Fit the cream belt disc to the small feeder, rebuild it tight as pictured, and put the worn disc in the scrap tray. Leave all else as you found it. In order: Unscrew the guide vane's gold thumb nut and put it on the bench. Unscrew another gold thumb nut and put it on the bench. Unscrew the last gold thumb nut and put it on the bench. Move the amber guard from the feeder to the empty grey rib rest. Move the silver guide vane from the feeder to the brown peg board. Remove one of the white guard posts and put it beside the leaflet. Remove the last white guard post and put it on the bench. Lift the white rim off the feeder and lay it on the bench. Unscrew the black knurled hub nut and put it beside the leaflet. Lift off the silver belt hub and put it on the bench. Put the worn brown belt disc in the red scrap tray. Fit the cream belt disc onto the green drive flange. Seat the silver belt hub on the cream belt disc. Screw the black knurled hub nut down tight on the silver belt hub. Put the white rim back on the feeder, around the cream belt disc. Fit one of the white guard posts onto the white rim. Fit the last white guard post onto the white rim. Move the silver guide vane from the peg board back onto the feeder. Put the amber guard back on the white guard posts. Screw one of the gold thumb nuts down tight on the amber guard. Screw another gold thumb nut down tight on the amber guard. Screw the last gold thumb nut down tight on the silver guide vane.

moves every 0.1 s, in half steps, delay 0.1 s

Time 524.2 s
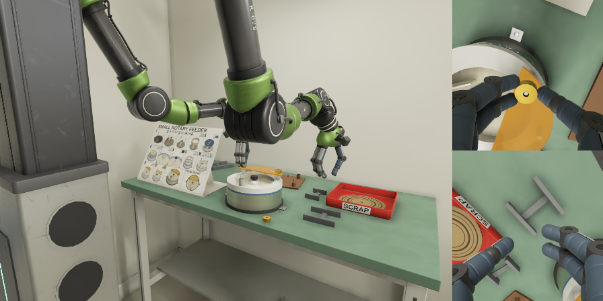C511 R581558464501600500405501469030t500476645i512524647m488523647e511507389 L516564520499600494532506595020t500519645i512482646m488482646e440501456

L496496501500364500500t500504500
L496496499502362501500t500502500
L496496499501362502500i500499500
L497496497501362502500
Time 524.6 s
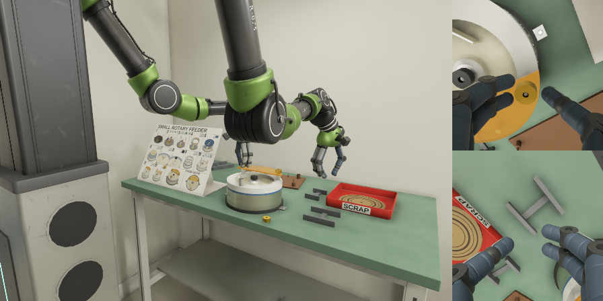C511 R581558464501600500405501469030t500476645i512524647m488523647e511507389 L515564520504600494458507591030t500524645i512478646m488477646e449496460

L497496497499362502500
L495498496499362502500
L495496496499362502500
L495496496499364502500
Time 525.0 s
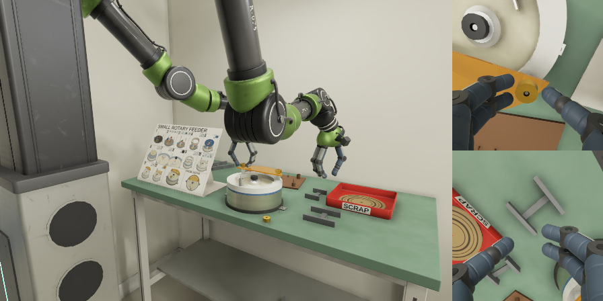C511 R581558464501600500405501469030t500476645i512524647m488523647e511507389 L516564520506600499406506533030t500524645i512477646m488477646e459485468

L495496496498364499500
L495496496498362499500
L495496494498362499500
L497494495498362499500
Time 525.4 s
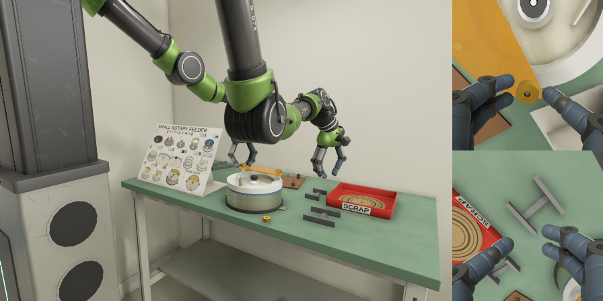C511 R581558464501600500405501469030t500476645i512524647m488523647e511507389 L516564520505600503410506456031t500525645i512477646m488477646e465474477

L497496495498362499500
L497498495498362499500
L497498497498362499500
L499498498499362498500
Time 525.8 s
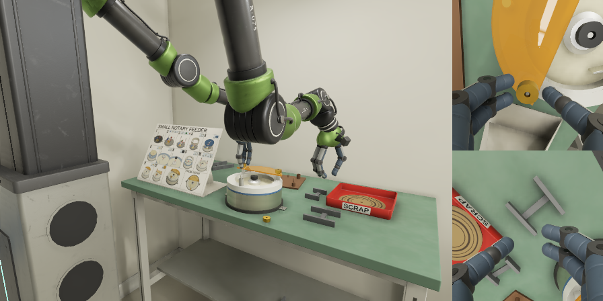C511 R581558464501600500405501469030t500476645i512524647m488523647e511507389 L516564519501600506469506405031t500525645i512477646m488477646e459478479

L499498498501362498500
L499498498501362498500
L499498498501362498500
L498498499501362498500
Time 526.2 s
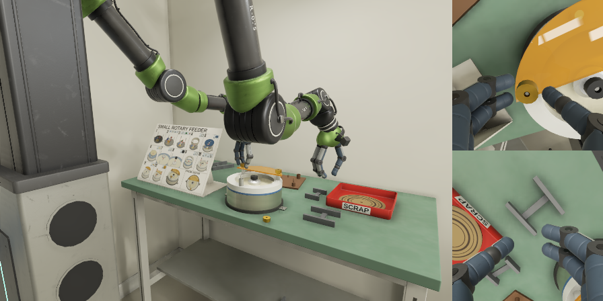C511 R581558464501600500405501469030t500476645i512524647m488523647e511507389 L516564519496600505547507412031t500525645i512477646m488477646e448490473

L500498500501362498500
L500498500501362498500
L500498500501370498500
L500498500501408496500
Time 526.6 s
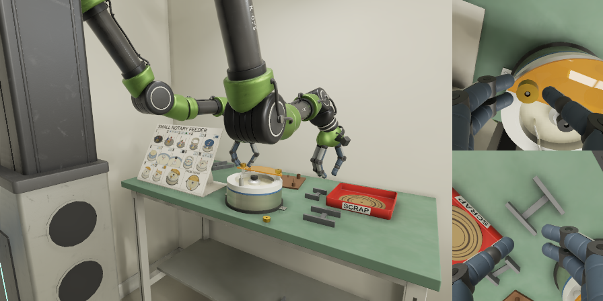C511 R581558464501600500405501469030t500476645i512524647m488523647e511507389 L516564520493600501596507472031t500525645i512477646m488477646e440498465

L501498498501450496500
hold
L498498499
L498498499502500501500
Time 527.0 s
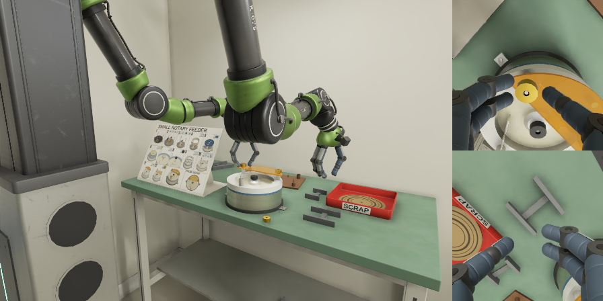C511 R581558464501600500405501469030t500476645i512524647m488523647e511507389 L516564520495600498599505513031t500525645i512477646m488477646e437501460

hold
hold
hold
L498498499500502500500t500495500i500504500m500505500
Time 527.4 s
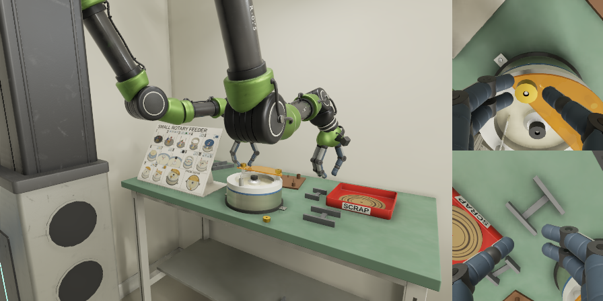C511 R581558464501600500405501469030t500476645i512524647m488523647e511507389 L516564520495600499599505513031t500525645i512477646m488477646e437501460

hold
L498498499500504500500t500495500i500504500m500505500
L498498499500504500500t500495500i500504500m500505500
L499498498500506500500t500495500i500504500m500505500
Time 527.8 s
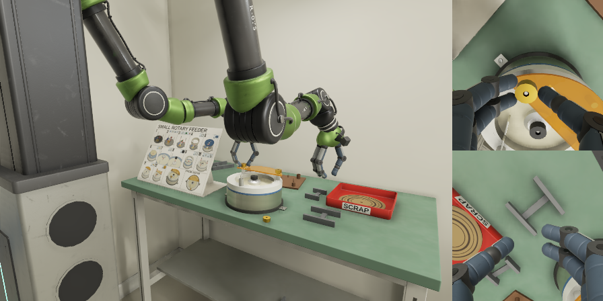C511 R581558464501600500405501469030t500476645i512524647m488523647e511507389 L516564520495600499599506511021t500520645i512481646m488482647e437501460

L499498498500508500500t500495500i500504500m500501500
L499498498500526500500t500501500i500504500
L497498497500550500500t500499499i500499500m500502499
L497500497500586500500t500494498i500503499m500506498
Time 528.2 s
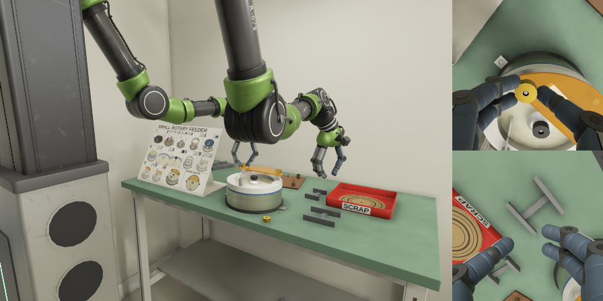C511 R581558464501600500405501469030t500476645i512524647m488523647e511507389 L516563520494600500600506503018t500518646i512484647m488482647e438501461

L497500497500616500500t500488496i500506498m500509498
L497498495500634500500m500507498
L495498494498642499500t500488496i500507498m500508498
L495498496498644499500t500487495i500508497m500509497
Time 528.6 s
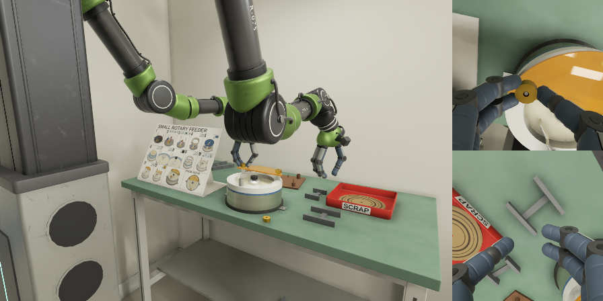C511 R581558464501600500405501469030t500476645i512524647m488523647e511507389 L516564519495600504581507442016t500517646i512485646m488484647e442496467

L493498496498644501500t500486494m500510496
L492498498498644501500
L492498498498644501500
L492496500498644501500
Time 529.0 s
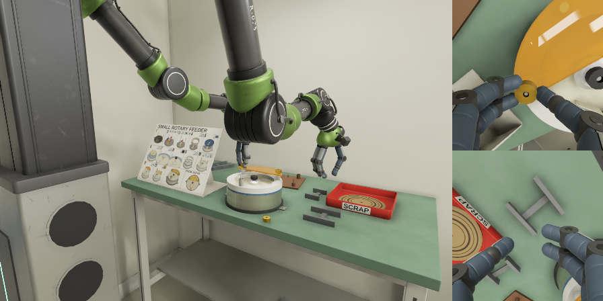C511 R581558463501600500405501469030t500476645i512524647m488523647e511507389 L516564519500600506511506401015t500517645i512486646m488484646e451486475

L492496500499644502500
L492496500499644502500
L491496502501644502500
L493496502501644502500
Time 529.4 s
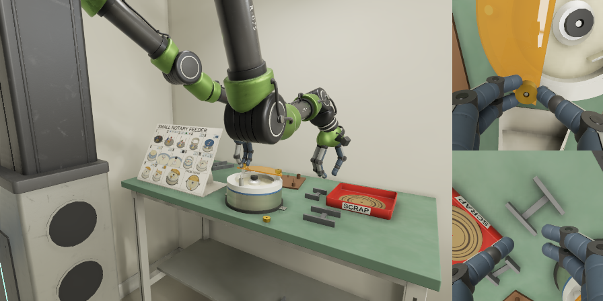C511 R581558463501600500405501469030t500476645i512524647m488523647e511507389 L516564519505600504435506425015t500517645i512486646m488484646e462474479

L493496502502640501500
L493496502502622501500
L495496503504602501500
L495496503504586501500t500488496i500506498m500508498
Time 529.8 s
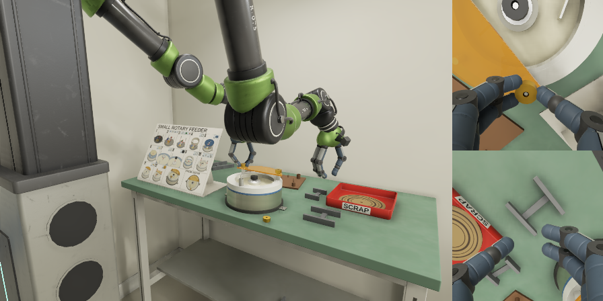C511 R581558464501600500405501469030t500476645i512524647m488523647e511507389 L515564519507600499401506491015t500517645i512485646m488484646e463477474

L498496501504580501500t500491497i500506498m500507498
L498496501502576501500
L498496501502576501500
L498496501502576501500
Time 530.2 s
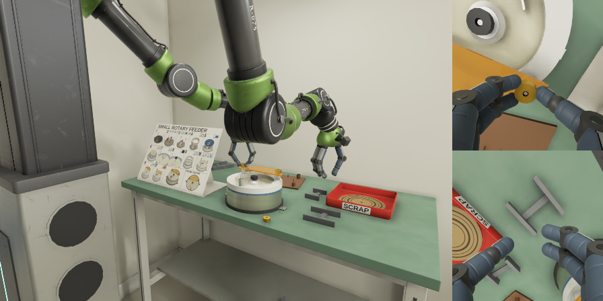C511 R581558463501600500405501469030t500476645i512524647m488523647e511507389 L515564520505600498407506537016t500517645i512484646m488483647e459485468

L498498501502576501500
L499496502500576500500
L499496502501576498500
L500498500501576498500
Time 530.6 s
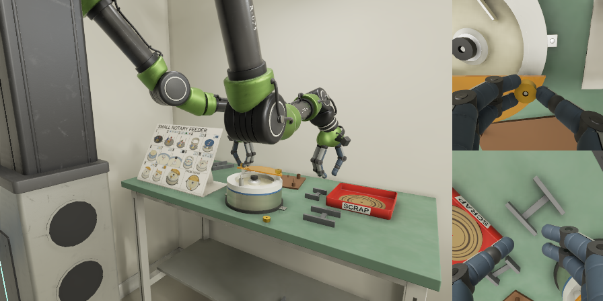C511 R581558464501600500405501469030t500476645i512524647m488523647e511507389 L515564520503600495432506573016t500517645i512484646m488483647e454491463

L500498500502576499500
L500496500502576501500
L498498499500572500500
L496498499500550500500t500490497i500510496
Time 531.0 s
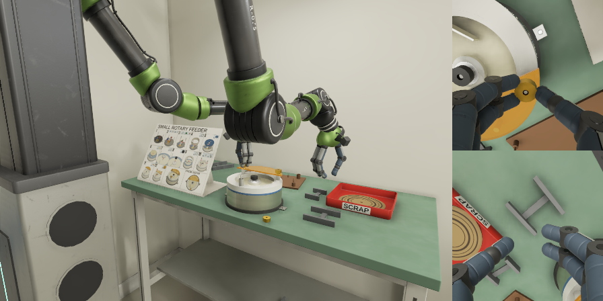C511 R581558464501600500405501469030t500476645i512524647m488523647e511507389 L516564520501600495470505595015t500516645i512483647m488485646e449496460

L496498499501528498500i500510496m500506498
Lt500490497i500511496m500507498
Lt500489496i500512496m500508497
hold
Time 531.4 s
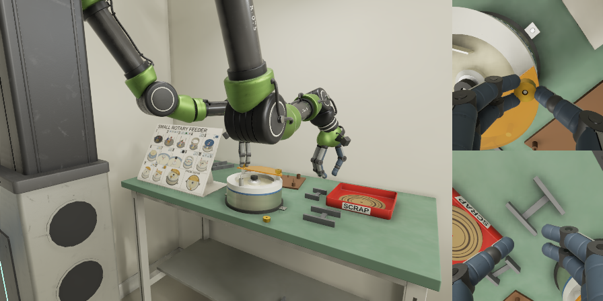C511 R581558464501600500405501469030t500476645i512524647m488523647e511507389 L516563520501600495487505599014t500515645i512484646m488485646e446498458

hold
L497498497500512500500
L497498497500524500500
L496498499500534500500
L496498499500540500500
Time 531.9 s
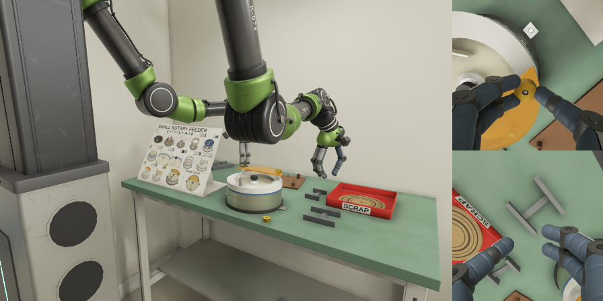C511 R581558464501600500405501469030t500476645i512524647m488523647e511507389 L516563520501600495495505600014t500515645i512484646m488486646e445498458

L496498499500542500500
L496498499500540500500
L496498499500528500500
hold
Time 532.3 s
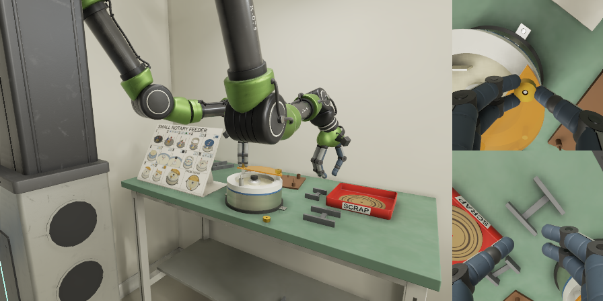C511 R581558463501600500405501469030t500476645i512524647m488523647e511507389 L516563520499600495517505598013t500515645i512484646m488486646e442500457

hold
hold
hold
L496498499500514500500
L496498499500526500500
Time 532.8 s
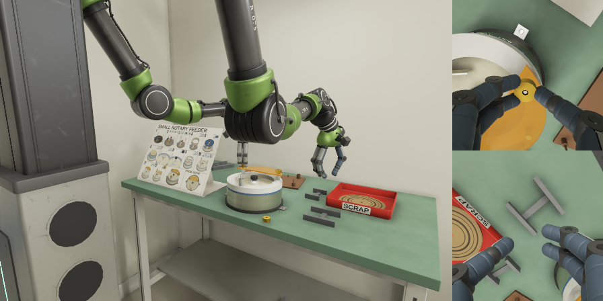C511 R581558464501600500405501469030t500476645i512524647m488523647e511507389 L516563520499600495521505598013t500515645i512484646m488486646e442500457

L496498499500536500500
L496498499500540500500
L496498499500542500500
L496498499500540500500
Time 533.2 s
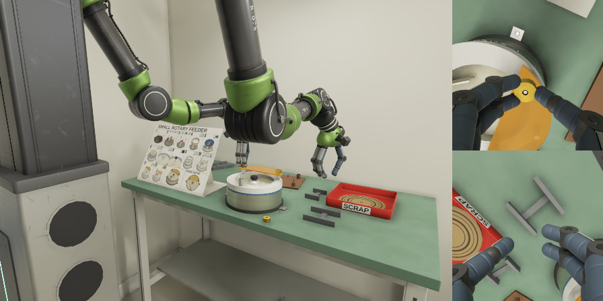C511 R581558464501600500405501469030t500476645i512524647m488523647e511507389 L516563520498600495537505593013t500515645i512484646m488486646e440501456

L496498499500528500500
hold
hold
hold
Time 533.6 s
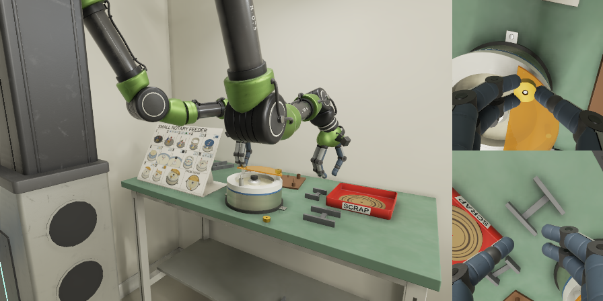C511 R581558464501600500405501469030t500476645i512524647m488523647e511507389 L517563520497600496553505585013t500515645i512484646m488486646e439502456

hold
Lt500494498i500506498m500504499
Lt500499500i500501500m500501500
Lt500502500i500499500m500498500
Lt500503500i500497500m500497500
L496498499t500503500i500496500m500496500
Lt500506500i500494500m500494500
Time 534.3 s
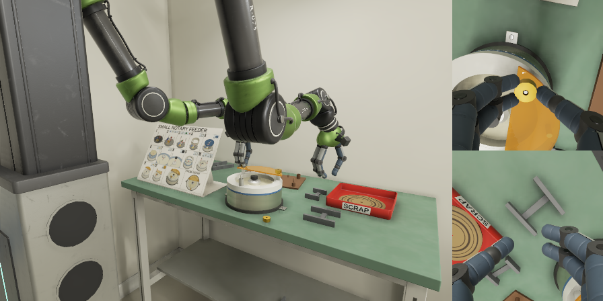C511 R581558463501600500405501469030t500476645i512524647m488523647e511507389 L516563520497600496553505585018t500518645i512482647m488483647e439502456

Lm500493500
Lm500496500
hold
hold
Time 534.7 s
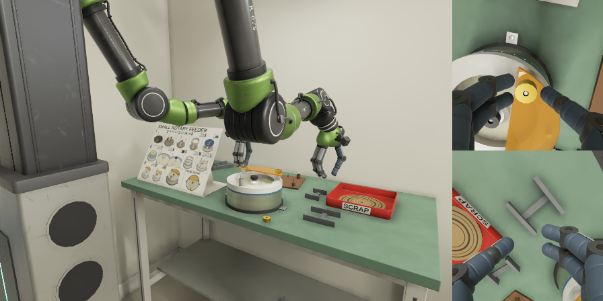C511 R581558464501600500405501469030t500476645i512524647m488523647e511507389 L516563520497600495553506584030t500524646i512477647m488477647e439502456

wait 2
L498484499
L498460499
L498432499
L496406499
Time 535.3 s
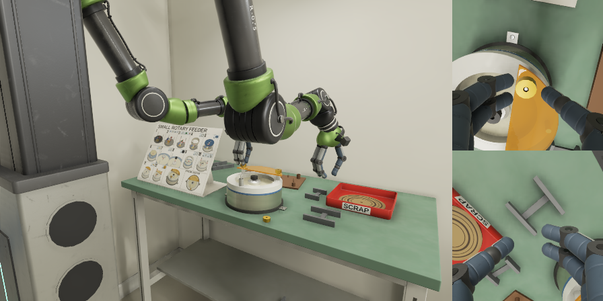C511 R581558464501600500405501469030t500476645i512524647m488523647e511507389 L516560520497600496553505584030t500524646i512477647m488477647e439502456

L494390498
L488380498
L462390501500494500500
L423408506501484498500
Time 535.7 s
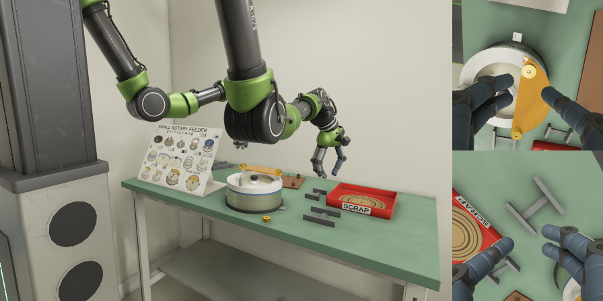C511 R581558464501600500405501469030t500476645i512524647m488523647e511507389 L515542520497600496553505585030t500524646i512476647m488477647e439502456

L383438509501472498500
L353466510502466499500
L338486512502462499500
L331496512504462501500
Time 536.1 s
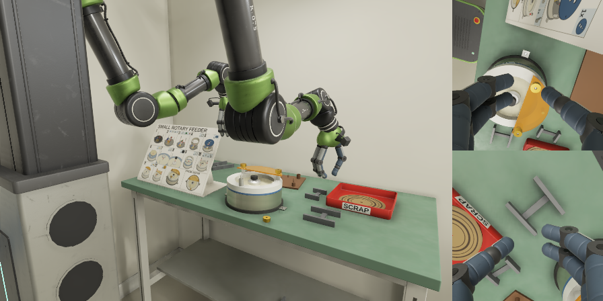C511 R581558464501600500405500469030t500476645i512524647m488523647e511507389 L497532522500600497540503592030t500524646i512477647m488477647e431505454

L331500512504460501500
L335502513504460501500
L359512510504466501500
L396530506502476501500
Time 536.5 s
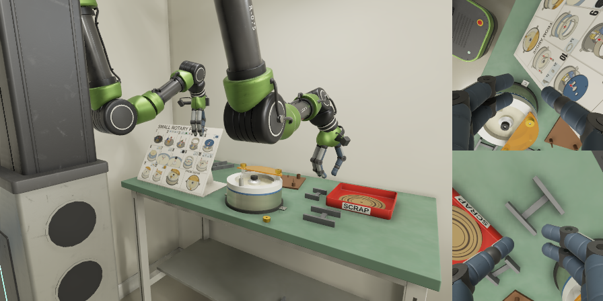C511 R581558464501600500405501469030t500476645i512524647m488523647e512507389 L469532524501600499518501598030t500524646i512476647m488477647e417510446

L439536503502486501500
L471528500
hold
L496504499
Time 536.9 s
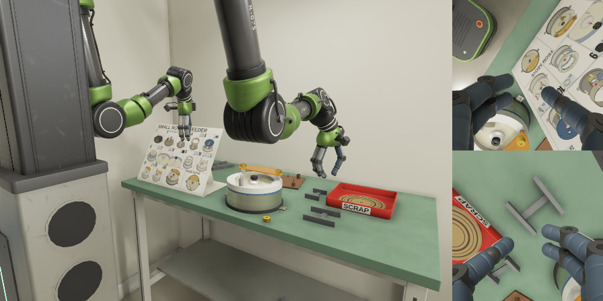C511 R581558464501600500405501469030t500476645i512524647m488523647e512507389 L459536525501600500510500600030t500524646i512476647m488477647e411511441

hold
hold
B499499500
B491496500
B478489499
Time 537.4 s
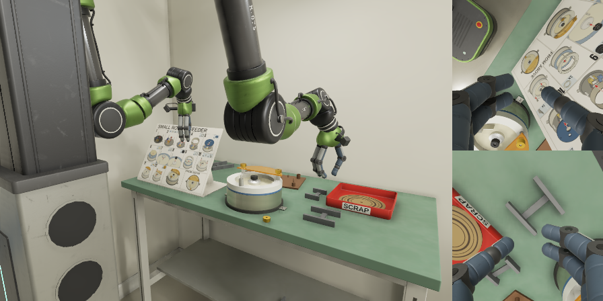C511 R581558464501600500405501469030t500476645i512524647m488523647e512507389 L458537525501600500510500600030t500524646i512477647m488477647e411511440

B465482498
R496492484502500501500 B459478498
L499490483502500501500 B460479498
B470484499
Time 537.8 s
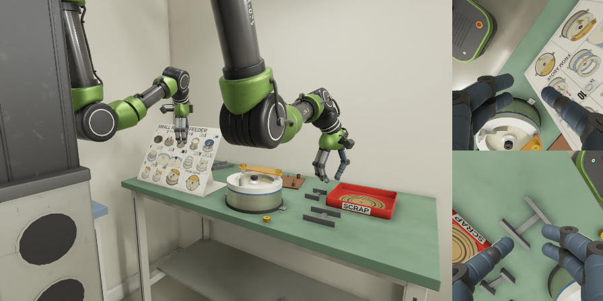C511 R579558450501600499405500469030t500476645i512524647m488523647e509507375 L456537511501600500510500599030t500524646i512477647m488477647e408511426

B485492499
hold
hold
hold
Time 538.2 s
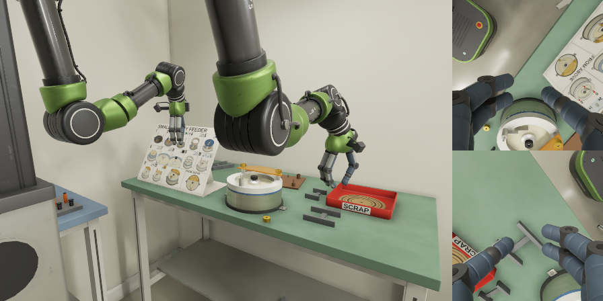C511 R578557437500600501405501470030t500476645i512524647m488523647e508507366 L455536499500600501511499599030t500524646i512476647m488477647e408511418

hold
hold
hold
hold
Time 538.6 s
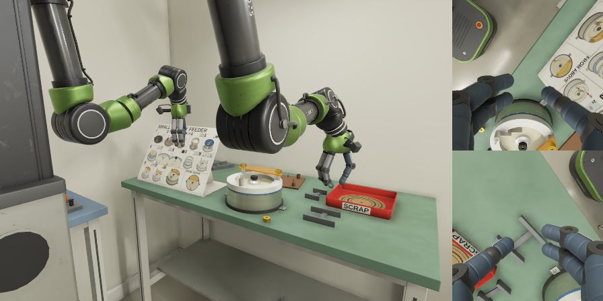C511 R578558441500600499405500470030t500476645i512524647m488523647e508507366 L456537503500600500511500599030t500524646i512477647m488477647e407511418

hold
hold
hold
hold
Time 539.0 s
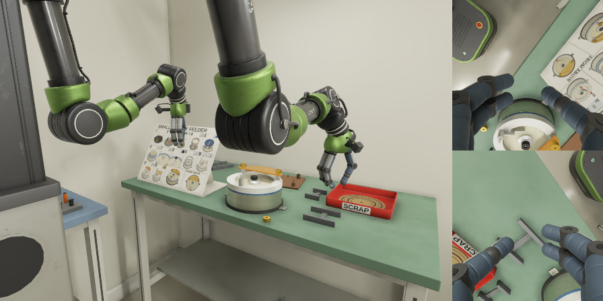C511 R578558440500600500405500470030t500476645i512524647m488523647e508507366 L456537502500600500511500599030t500524646i512477647m488477647e408511418

hold
R474508503500494500500
R452522515499488502500
R422538529499482502500 L500500500
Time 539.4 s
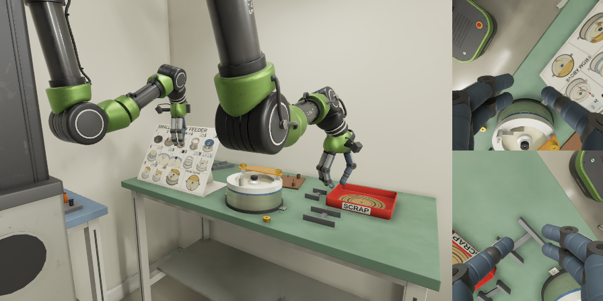C511 R577558440500600500405500469030t500476645i512524647m488523647e508507366 L456537502500600500511500599030t500524646i512476647m488477647e407511418

R401548537499476504500
R385556541499474504500
R379558543499470504500
R377558540501470504500
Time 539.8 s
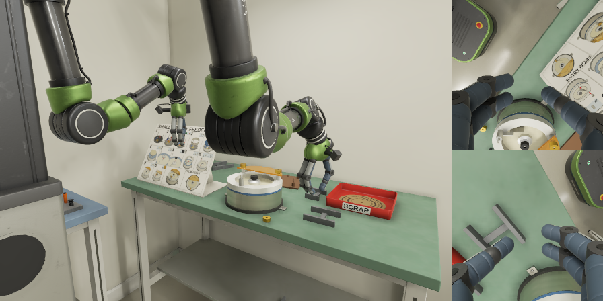C511 R562565446499600499409498458030t500476645i512524647m488523647e503508365 L456537502500600500511500599030t500524646i512476647m488477647e408511418

R377558540501470504500
R384558540501472504500
R393560537499472504500
R421560528
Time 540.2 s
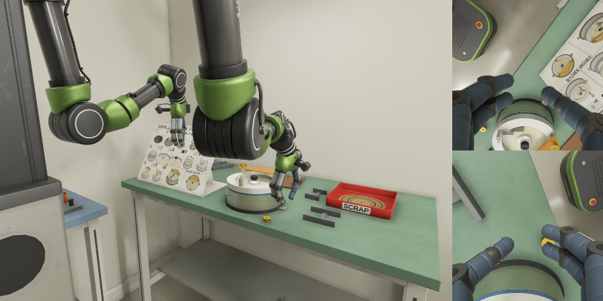C511 R542575453497600498418496443030t500476645i512524647m488523647e498509364 L456537502500600500511500599030t500524646i512476647m488477647e408511418

R451556517499488502500
R477538508
R492520500
R497506497502500501500
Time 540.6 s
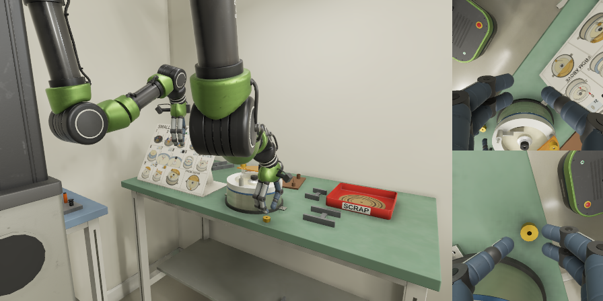C511 R531585457497600496424495436030t500476645i512524647m488523647e496508366 L456537502500600500511500599030t500524646i512477647m488477647e408511418

hold
R501498498
hold
hold
